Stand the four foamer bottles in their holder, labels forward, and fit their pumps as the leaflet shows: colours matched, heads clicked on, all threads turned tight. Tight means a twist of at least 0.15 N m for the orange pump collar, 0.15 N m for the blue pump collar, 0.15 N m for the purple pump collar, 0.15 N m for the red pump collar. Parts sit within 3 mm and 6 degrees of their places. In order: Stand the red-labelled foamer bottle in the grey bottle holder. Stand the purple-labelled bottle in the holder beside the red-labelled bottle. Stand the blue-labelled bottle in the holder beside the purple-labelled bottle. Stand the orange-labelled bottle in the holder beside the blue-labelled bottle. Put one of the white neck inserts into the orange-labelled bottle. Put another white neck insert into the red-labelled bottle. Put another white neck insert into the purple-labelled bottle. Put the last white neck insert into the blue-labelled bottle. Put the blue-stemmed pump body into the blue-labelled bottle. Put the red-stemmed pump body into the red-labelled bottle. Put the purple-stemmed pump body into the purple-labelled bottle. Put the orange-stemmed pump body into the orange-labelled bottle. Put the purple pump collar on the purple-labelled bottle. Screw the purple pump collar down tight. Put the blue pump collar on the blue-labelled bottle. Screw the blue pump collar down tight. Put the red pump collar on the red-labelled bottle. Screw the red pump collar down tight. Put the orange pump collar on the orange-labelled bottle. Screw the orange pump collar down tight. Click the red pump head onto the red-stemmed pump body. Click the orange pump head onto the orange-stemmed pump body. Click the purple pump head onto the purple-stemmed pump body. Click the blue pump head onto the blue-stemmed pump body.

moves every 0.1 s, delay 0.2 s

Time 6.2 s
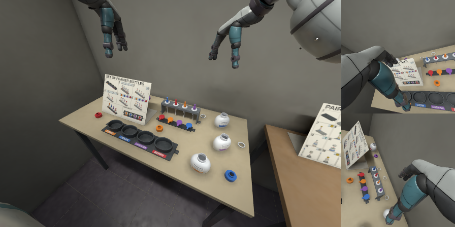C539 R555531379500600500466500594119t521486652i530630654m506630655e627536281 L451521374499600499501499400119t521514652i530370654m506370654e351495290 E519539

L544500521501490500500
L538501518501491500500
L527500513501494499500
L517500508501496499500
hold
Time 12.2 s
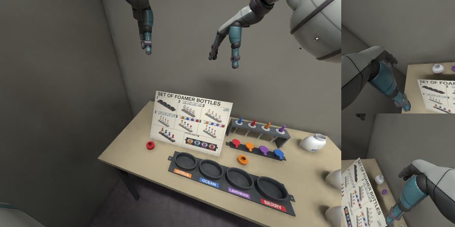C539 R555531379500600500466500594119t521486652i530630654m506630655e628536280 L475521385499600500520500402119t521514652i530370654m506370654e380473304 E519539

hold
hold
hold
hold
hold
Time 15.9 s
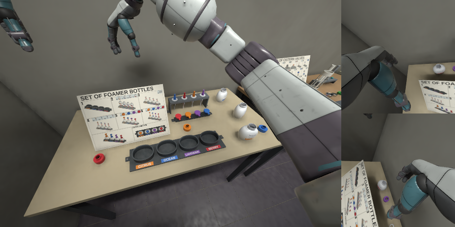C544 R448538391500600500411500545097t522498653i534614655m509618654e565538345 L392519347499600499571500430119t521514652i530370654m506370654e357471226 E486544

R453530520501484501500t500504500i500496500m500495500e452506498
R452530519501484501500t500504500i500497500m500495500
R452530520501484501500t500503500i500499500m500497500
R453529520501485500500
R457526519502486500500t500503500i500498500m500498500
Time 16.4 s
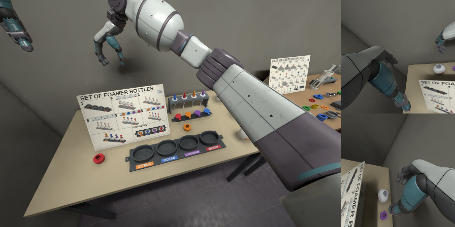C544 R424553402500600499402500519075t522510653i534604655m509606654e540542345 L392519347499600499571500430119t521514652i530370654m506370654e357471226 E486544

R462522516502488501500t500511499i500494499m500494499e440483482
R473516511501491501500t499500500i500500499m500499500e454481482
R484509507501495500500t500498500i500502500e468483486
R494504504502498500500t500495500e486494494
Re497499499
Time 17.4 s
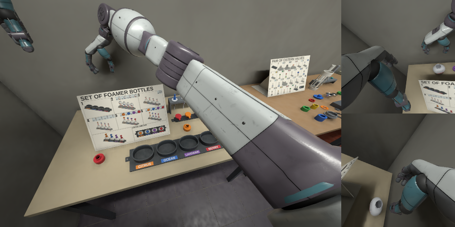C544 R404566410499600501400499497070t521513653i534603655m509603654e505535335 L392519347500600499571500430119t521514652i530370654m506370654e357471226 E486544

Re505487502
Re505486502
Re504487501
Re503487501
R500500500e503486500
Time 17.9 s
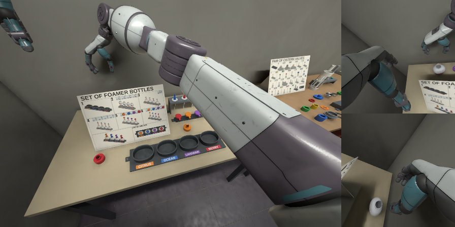C544 R404566410499600501400499497070t521513653i534603655m509603654e507531336 L392519347500600499571500430119t521514652i530370654m506370654e357471226 E486544

Re502487500
Re501487500
Re500489499
Re500488499
Re499486498
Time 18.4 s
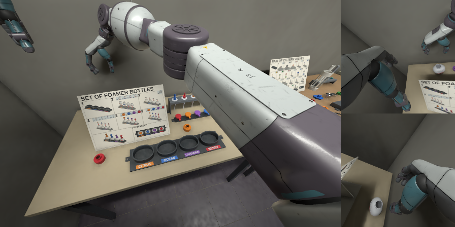C544 R404566410499600501400499497070t521513653i534603655m509603654e508525336 L392519347500600499571500430119t521514652i530370654m506370654e357471226 E486544

R501503500e496488498
Re496485497
Re496489496 Le500499500
Re496491496 Le500501500
Re495489495
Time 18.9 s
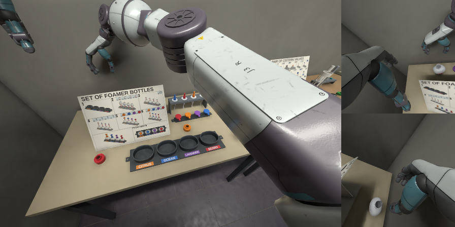C544 R404567411499600501400499497070t521513653i534603655m509603654e507519334 L392520347500600499571500430119t521514652i530370654m506370654e357471226 E486544

Re494488495
Re494488495
Re494488495
Re494488495
Re494488495
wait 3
R500505500
R500512500500501500500
R500524500499502500500e510516506
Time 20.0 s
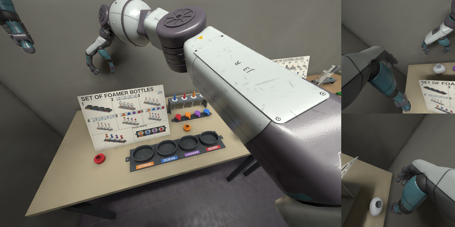C544 R404567411499600501400499497070t521513653i534603655m509603654e507518334 L392520347500600499571500430119t521514652i530370654m506370654e357471226 E486544

R500534500500504500500e515524511
R500546500500505500500e517532512
R499548501500505501500e515527508
R500555500500505501500
R499552499500505500500
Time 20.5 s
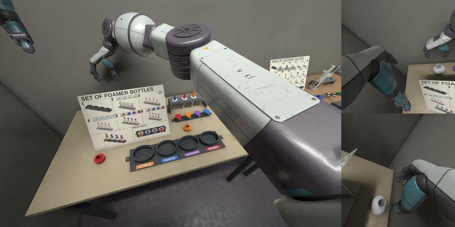C544 R404580411500600501400500502070t521513653i534603655m509603654e513527338 L392520347500600500571500430119t521514652i530370654m506370654e357471226 E486544

R500547500500504500500
R499541500501504501500e504518503
R500530500501503501500
R500518499
R500508499500501500500
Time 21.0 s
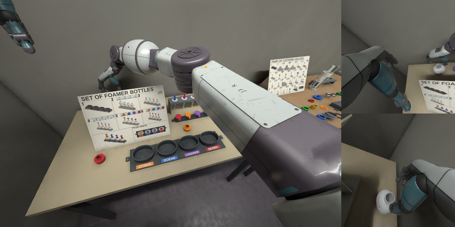C544 R404605411499600500401499510070t521513653i534603655m509603654e516540340 L392520347500600499571500430119t521514652i530370654m506370654e357471226 E486544

hold
hold
hold
hold
R500503501t500504500i500497500m500497500
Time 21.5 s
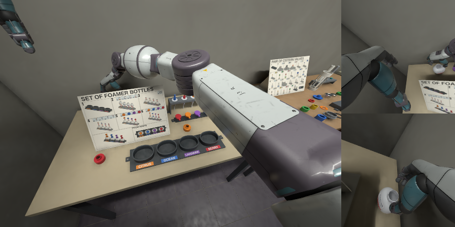C544 R404610411499600501401499512070t521513653i534603655m509603654e516542340 L392520347500600499571500430119t521514652i530370654m506370654e357471226 E486544

R500506501t500506500i500495500m500495500
R501512500i500495500
R501515500t500504500i500495500m500495500
R501516500t500504500i500495500m500495500
R500513500t500505500i500495500m500495500
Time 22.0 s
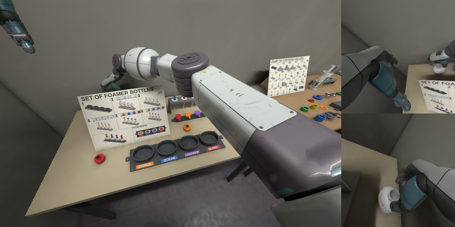C544 R404613411499600501401499512061t522518653i534598655m509599654e516543340 L392520347500600499571500430119t521514652i530370654m506370654e357471226 E486544

R500509500i500495500m500495500
R500506500t500503500i500495500m500495500
Rt500503500i500495500m500495500
R500501500t500504500
Ri500497500m500497500
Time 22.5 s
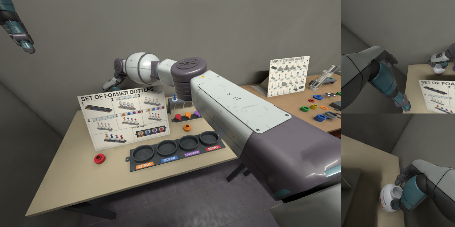C544 R404618411499600501401499512047t522523653i534591655m509591654e515547339 L392520347500600499571500430119t521514652i530370654m506370654e357471226 E486544

Rt500504500i500495500m500495500
Rt500504500i500495500
Rt500504500i500495500m500495500
Rt499504500i500495500m500495500
Rt499499500i500499500m500495500
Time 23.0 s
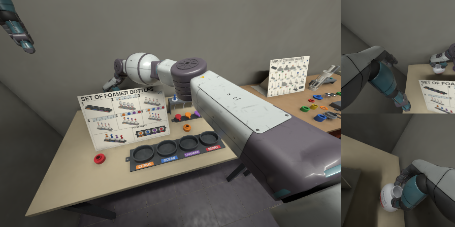C544 R404618411499600501401499512036t522528653i534584655m509584654e515547339 L392520347500600499571500430119t521514652i530370654m506370654e357471226 E486544

Rt500505499i500497499m500499499
Rt501511498i499496499m500497498
Rt501515497i499495498m500497498
Rt501511498i499496499
Rt501511498i499494499m500495499
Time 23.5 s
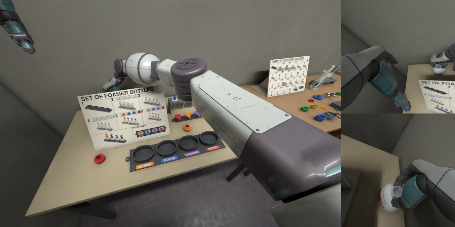C544 R404618411499600501401499512033t522529653i534583655m509582654e515547339 L392520347500600499571500430119t521514652i530370654m506370654e357471226 E486544

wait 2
Rt501511498
R500498500t501512498i499493498m500494498
R500494500
R501484500e504487501
R503472499e510479502
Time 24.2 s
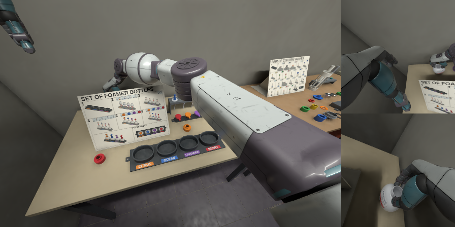C544 R404618411499600501401499512032t522530653i533582655m509582655e516547339 L392520347500600499571500430119t521514652i530370654m506370654e357471226 E486544

R507460497t501514497e516472505
R510451495e521468505
R514447495500501500500i499493498e525464505
R515444494m500494497e524463504
R516445493e523464502
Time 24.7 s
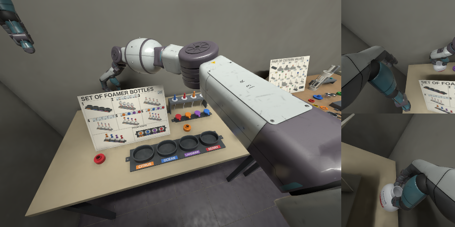C544 R407600409499600501401499512032t522530653i533582655m509582655e521536341 L392520347500600499571500430119t521514652i530370654m506370654e357472226 E486544

R515445493499501500500e521466500
R515445494e519467498
R515445494e518469497
R515444493499501500500e516468495
R515444493e516471494
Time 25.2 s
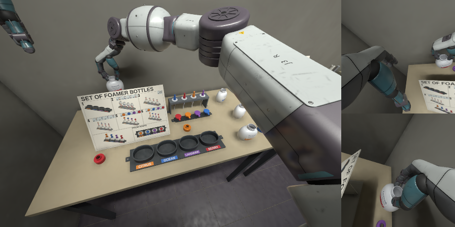C544 R415572406499600501401498514032t522530653i533582655m509582654e533518342 L392520347500600499571500430119t521514652i530370654m506370654e357472226 E486544

R518448492e517472494
R521450492500501500500
R528463488
R536477485500502500500
R544486482499503500500e552482494
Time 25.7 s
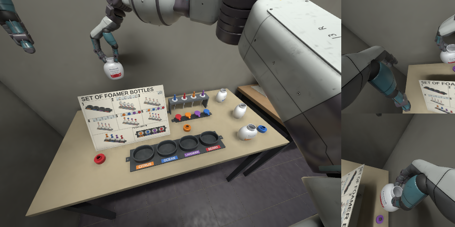C544 R424546402498600501401498516032t522530653i533582655m509582654e543503339 L392520347500600499571500430119t521514652i530370654m506370654e357471226 E486544

R550493479499503500500e558483491
R553499478499503499500e560488489
R554500477499503499500e559492488
R554500477499503500500t502515497m500494498e559493485
R553500477499503500500e558497483
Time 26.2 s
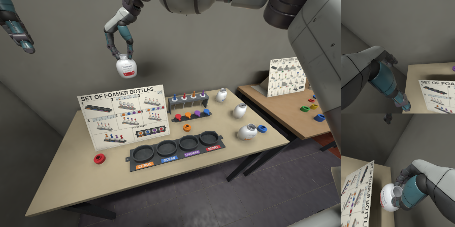C544 R447541391499600502402499520032t522530653i533582655m509582654e569494335 L392520347500600499571500430119t521514652i530370654m506370654e357472226 E486544

R553501477e556500481
R553500477499502499500e554501479
R554500477499503499500e553500476
R554500477499503500500e551503475
R553502478499503500500
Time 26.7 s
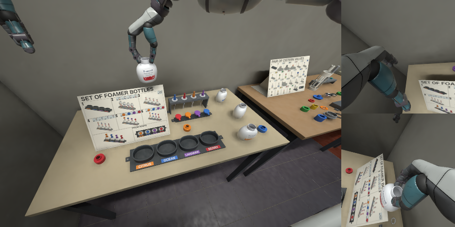C544 R474541379499600502403498525032t522530653i533582655m509582654e599492326 L392520347500600499571500430119t521514652i530370654m506370654e357472226 E486544

R551505478499503499500
R549512480499503499500e546525478
R545521481499502499500e543531480
R543530483499502499500e540531479
R540535484500502500500e537527476
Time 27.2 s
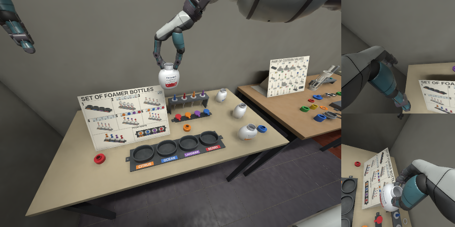C544 R500544368499600502405498530032t522530653i533582655m509582654e624498313 L392520347500600499571500430119t521514652i530370654m506370654e357471226 E486544

R538540484499502500500e534525475
R537542483499502499500
R537541484499502499500
R537541484500502500500
R538540484500502500500
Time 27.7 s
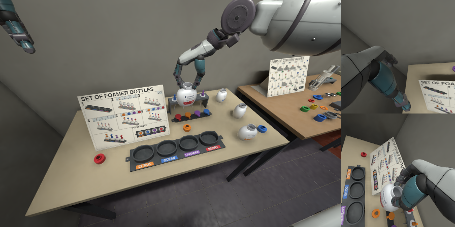C544 R520564360499600502406499534032t522530653i533582655m509582654e643512301 L392520347500600499571500430119t521514652i530370654m506370654e357472226 E486544

R538541483499502499500
R537541484499502499500
R537541484500502500500
R537541484500502500500
R536541484500502500500
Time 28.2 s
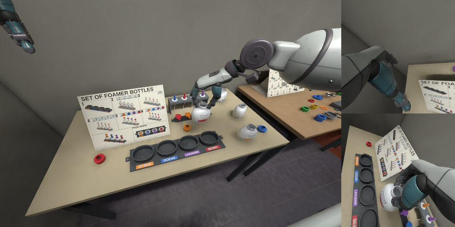C544 R539585352500600502407499537032t522530653i533582655m509582654e658528285 L392520347500600499571500430119t521514652i530370654m506370654e357472226 E486544

R531539486
R524535490500501499500
R515527494
R507518497
R502510499
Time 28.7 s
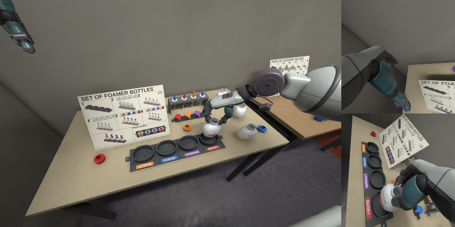C544 R554604345500600502408499540032t522530653i533582655m509582654e666540267 L392520347500600499571500430119t521514652i530370654m506370654e356472226 E486544

R500504500
hold
hold
R500503500
R500507500500500501500
R500513500
